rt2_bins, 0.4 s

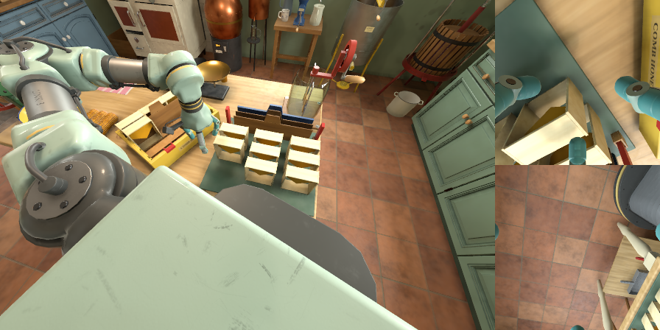R 291 -460 1138, 0 0 -100, 0 100 0, 142, tips 0 -82 147, 71 41 147, -71 41 147. L 314 366 952, 2 4 -100, -25 97 4, 74, tips 0 45 146, 39 -22 147, -39 -22 146. Base. Head 32 59. Camera 81 36 1404, 43 27 -86, 53 -85 0

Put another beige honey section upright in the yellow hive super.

0 128 128 128 128 128 128 0 128 128 128 128 128 128 128 128 128 144 55 130 126 131 87 122 128 128 128 128 128 128 128 128 128 128 128 128 128 128
